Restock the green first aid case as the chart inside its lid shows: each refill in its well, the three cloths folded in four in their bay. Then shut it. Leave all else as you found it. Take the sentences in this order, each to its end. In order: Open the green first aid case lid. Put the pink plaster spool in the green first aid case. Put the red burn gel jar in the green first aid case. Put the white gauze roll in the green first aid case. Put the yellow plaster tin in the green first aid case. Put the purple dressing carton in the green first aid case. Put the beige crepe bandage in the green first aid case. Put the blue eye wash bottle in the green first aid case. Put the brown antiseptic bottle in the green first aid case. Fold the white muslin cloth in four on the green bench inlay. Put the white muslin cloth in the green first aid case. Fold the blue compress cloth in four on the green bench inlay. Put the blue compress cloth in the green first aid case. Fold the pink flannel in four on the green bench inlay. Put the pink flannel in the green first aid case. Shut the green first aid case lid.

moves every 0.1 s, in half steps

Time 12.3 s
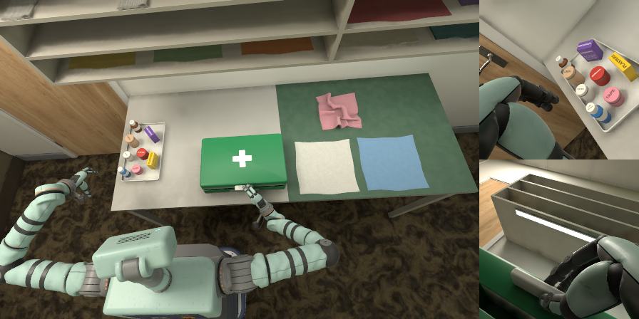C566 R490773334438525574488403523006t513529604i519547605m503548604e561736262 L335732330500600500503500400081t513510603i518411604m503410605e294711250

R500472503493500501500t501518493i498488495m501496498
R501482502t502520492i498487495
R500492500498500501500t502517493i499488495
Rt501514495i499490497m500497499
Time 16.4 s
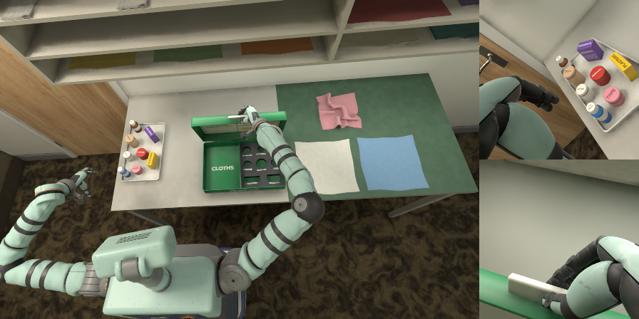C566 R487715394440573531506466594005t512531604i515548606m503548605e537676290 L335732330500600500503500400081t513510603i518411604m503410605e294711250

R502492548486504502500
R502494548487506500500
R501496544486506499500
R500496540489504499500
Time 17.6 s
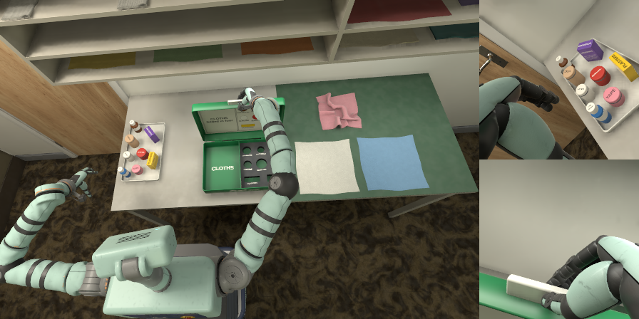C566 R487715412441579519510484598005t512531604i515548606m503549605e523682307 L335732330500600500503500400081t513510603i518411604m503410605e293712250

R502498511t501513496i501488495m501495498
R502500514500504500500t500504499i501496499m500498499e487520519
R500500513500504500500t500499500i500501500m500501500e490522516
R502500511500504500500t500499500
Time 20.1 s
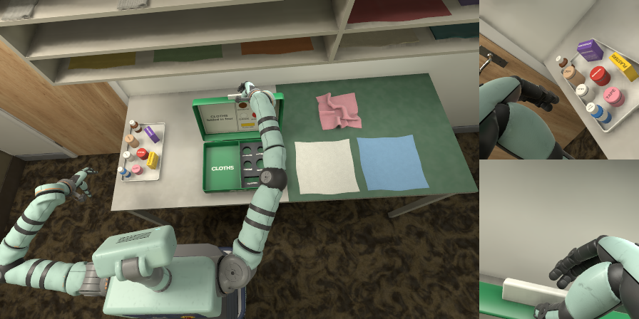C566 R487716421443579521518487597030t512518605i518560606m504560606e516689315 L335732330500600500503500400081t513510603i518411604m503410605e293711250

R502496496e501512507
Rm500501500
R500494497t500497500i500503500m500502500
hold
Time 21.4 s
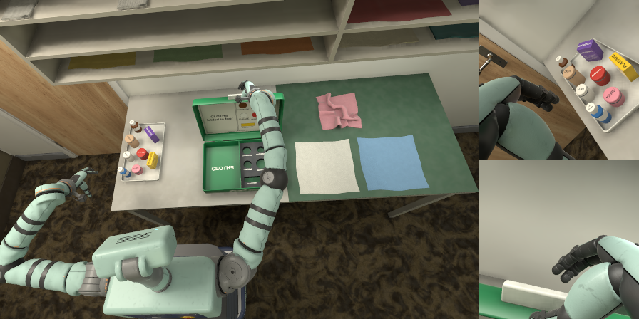C566 R487716421443580521518487597047t513510604i518569606m503570605e516691315 L335732330500600500503500400081t513510603i518411604m503410605e293711250

hold
hold
hold
R502488496
R506480495e495512507
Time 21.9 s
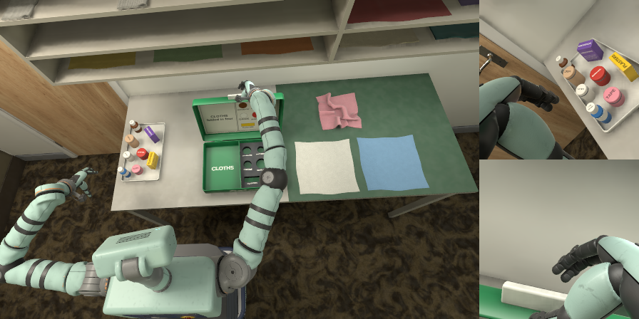C566 R487715421443579521518487597048t513509604i518569606m503570605e516691315 L335732330500600500503500400081t513510603i518411604m503410605e293711250

R510472494
R515470493
R515476487
R519484476502496499500e521504490 Le501494502
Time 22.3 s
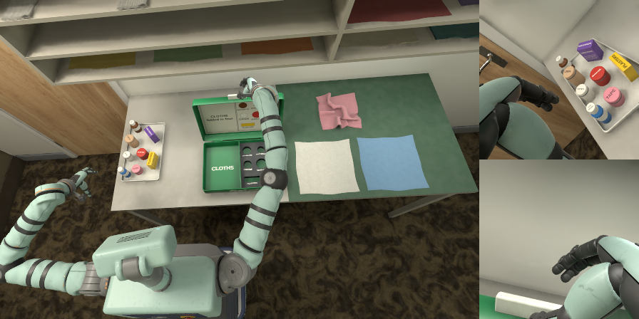C566 R490710420443580521518487597048t513509604i518569606m503570605e517691315 L335732330500600500503500400081t513510603i518411604m503410605e293712250

R526488454502490496500
R531490431501484492500
R535492412502478487500
R536494401504474486500
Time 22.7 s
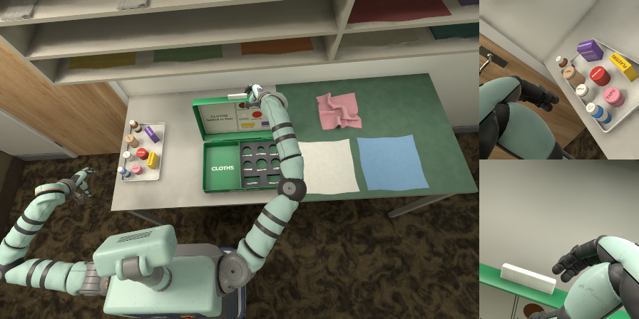C566 R496708406447583517507484598048t513509604i518569606m503570605e532689304 L335732330500600500503500400081t513510603i518411604m503410605e294712250

R531494405502474487500
R528496413502474487500
R526500420502474487500e539498448
R524502424501476489500
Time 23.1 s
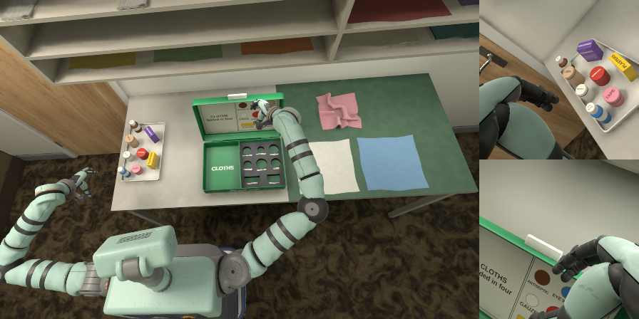C566 R502708387453587511487481597048t513509604i518569606m503570605e545689290 L335732330500600500503500400081t513510603i518411604m503410605e294711250

R523502425501476489500
R521506426500476487500
R521508426501474486500
R522510428502474487500
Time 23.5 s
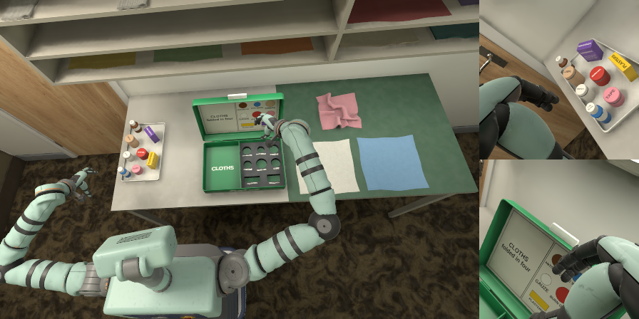C566 R508710371461592505468481593048t513509604i518569606m503570605e552690278 L335732330500600500503500400081t513510603i518411604m503410605e294711250

R521512429502474487500
R518516429501474486500
R518518429501474486500
R519520431502474487500
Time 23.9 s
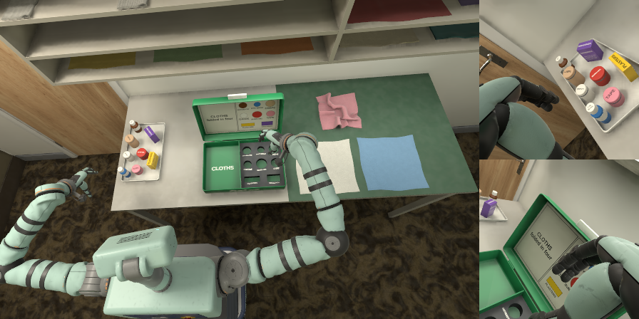C566 R512714355470595501449483584048t513509604i518569606m503570605e556692267 L335732330500600500503500400081t513510603i518411604m503410605e294711250

R518522432502474487500
R516524433501472486500
R516526433501472486500
R515528434503472485500
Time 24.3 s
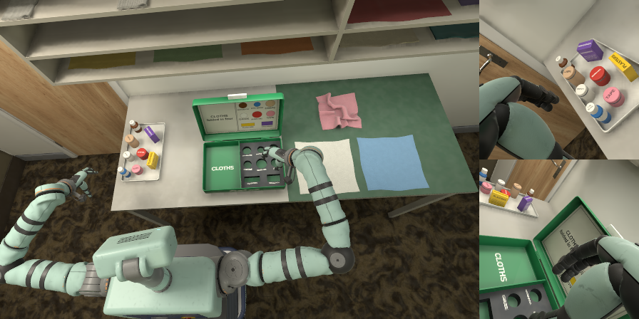C566 R516720341480598499432487572048t513509604i518569606m503570605e558693256 L335732330500600500503500400081t513510603i518411604m503410605e294711250

R513530436503472485500
R513532436503472485500
R512534437503470485500e503512463
R510536438501472486500e503514466
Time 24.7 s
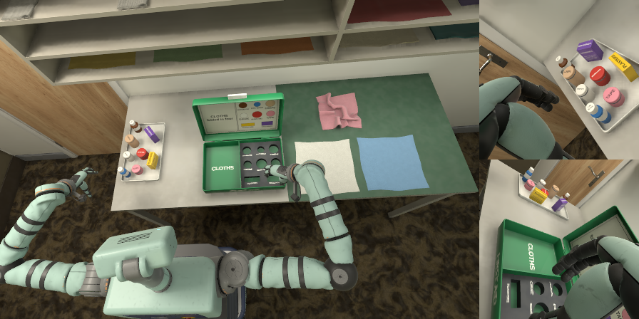C566 R520727327493600499417494555048t513509604i518569606m503570605e559695246 L335732330500600500503500400081t513510603i518411604m503410605e294711250

R508530451501476489500
R505520466501482492500
R503510482500490494500
R499502493
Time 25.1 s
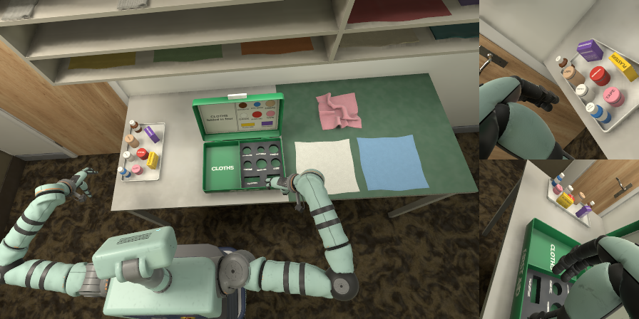C566 R521732319500600500410500544048t513509604i518569606m503570605e559696241 L335732330500600500503500400081t513510603i518411604m503410605e294711250

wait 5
R499498498
hold
hold
hold
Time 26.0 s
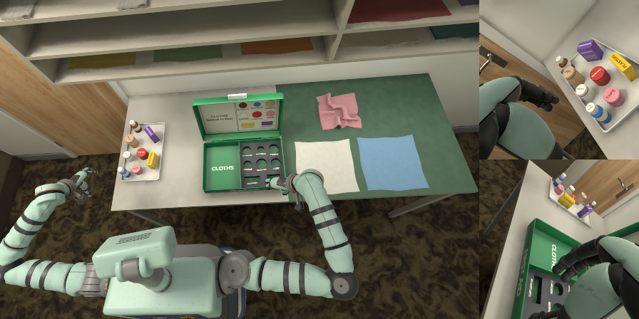C566 R521733319500600500410500544048t513509604i518569606m503570605e559696241 L335732330500600500503500400081t513510603i518411604m503410605e294711250

B503494500
B509483501
B515471502
R514506507 B520461502
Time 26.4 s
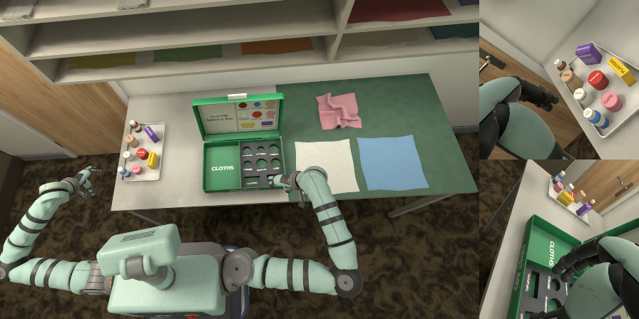C566 R526732323501600500410501543048t513509604i518569606m503570605e566696246 L340732333501600500503500400081t513510603i518411604m503410605e301710253

B524454502
B526449502
B527447502
B527448503
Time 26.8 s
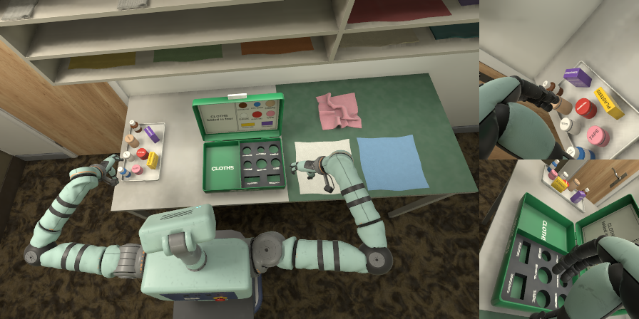C566 R549733336500600500410500543048t513509604i518569606m503570605e587696259 L363732345500600500504500400081t513510603i518411604m503410605e322711264

R499496496 B525452503
B521458502
B517467501
B512478501
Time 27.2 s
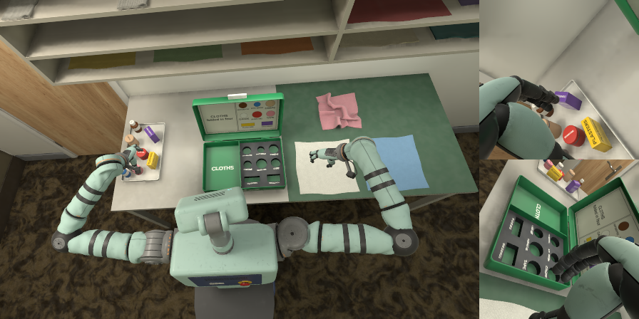C566 R568733348500600500409500542048t513509604i518569606m503570605e605696269 L382732355500600500504500400081t513510603i518411604m503410605e340711273

B505490500
hold
hold
hold
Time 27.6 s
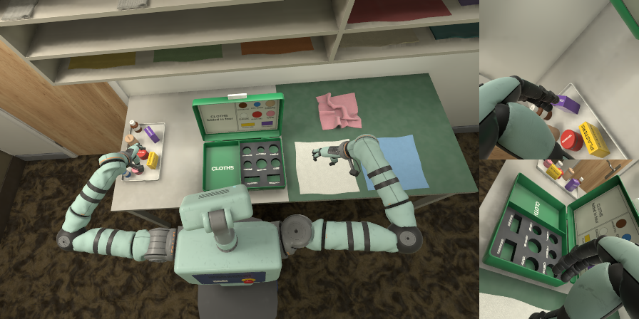C566 R568732348500600500409500542048t513509604i518569606m503570605e608696271 L382732355500600500504500400081t513510603i518411604m503410605e343712275

hold
hold
hold
hold
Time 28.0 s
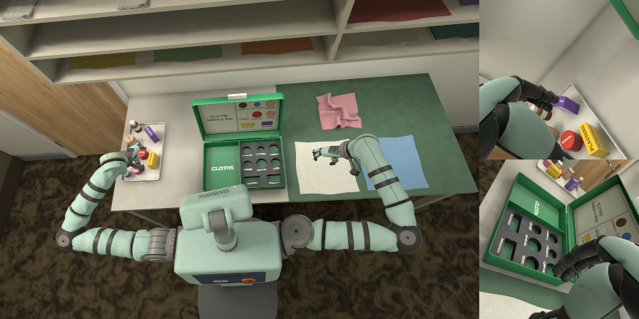C566 R569733349500600500409500542048t513509604i518569606m503570605e608696271 L383732356500600500504500400081t513510603i518411604m503410605e343711275

hold
R499500498 L497502497
R501514502e495500504 L500514500e500508503
R501532502497500500500e490506503 L501532502497500500500e500526506
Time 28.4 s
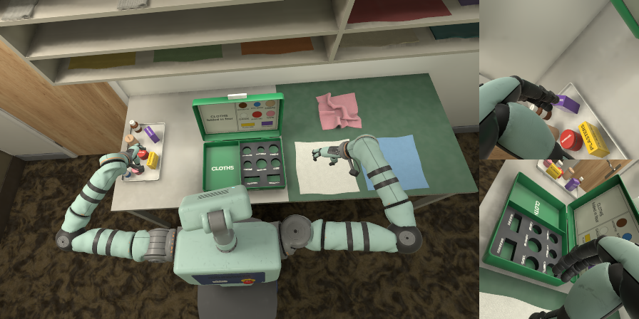C566 R569734349500600500409500542048t513509604i518569606m503570605e608696271 L383734356500600500504500400081t513510603i518411604m503410605e343712275

R498546501e488522505 L500546503e498548510
R498550501e494544502 L500552503e498560510
R500544500e498556501 L500544500e498560510
R500536497e500562503 L500534494e498556510
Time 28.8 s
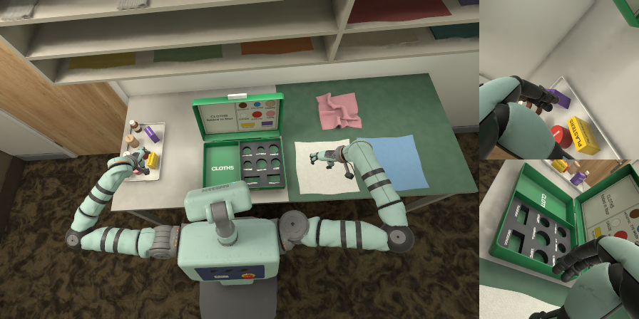C566 R569746350500600499409501542048t513509604i518569606m503570605e606704271 L383745357500600498504498400081t513510603i518411604m503410605e342724277

R500534494e501568504 L500534494e498556510
R500530494e503572503 L502532496e499556511
R500520494501500502500e501572504 L500520494501500502500e499550514
R500504494e501548504 L499502493
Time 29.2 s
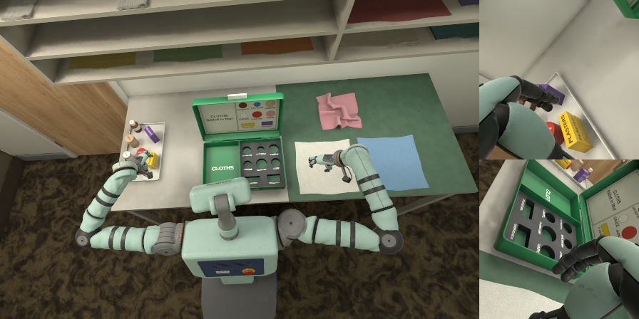C566 R569753349500600500409500542048t513509604i518569606m503570605e606720271 L383752356500600499504499400081t513510603i518411604m503410605e342737279

L500494494502500499500
R500496494500500500500 L500494494
hold
hold
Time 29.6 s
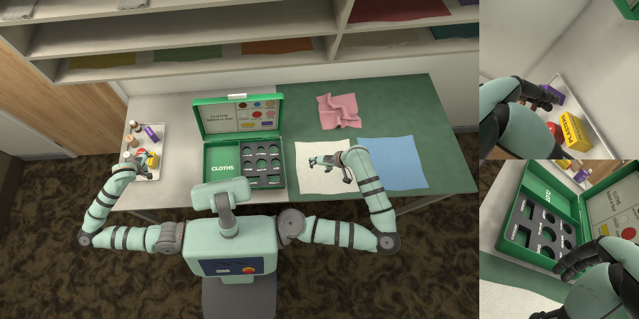C566 R569753348500600500409500542048t513509604i518569606m503570605e606722271 L383752355501600500504500400081t513510603i518411604m503410605e342739279

R500500503500500500500 L482502507498498501500
L462502514498496501500t500494501i500504501m500502500
L442506518500494500500t500498501i500502501
R499496496 L430510520501492502500t500492502i500505502m500505500
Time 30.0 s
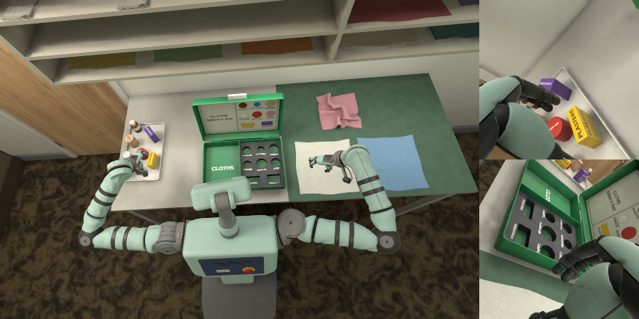C566 R569753349500600500409500542048t513509604i518569606m503570605e606722271 L375753359500600499507499400081t513507604i518414605m503412605e341741278

L429514522501492502500t500484503i500511502m500508500
L433518520500492500500t500496500i500504500m500504500
L439522518501492502500i500500499m500503500
L445524516501494502500t500504498i500494498m500504500
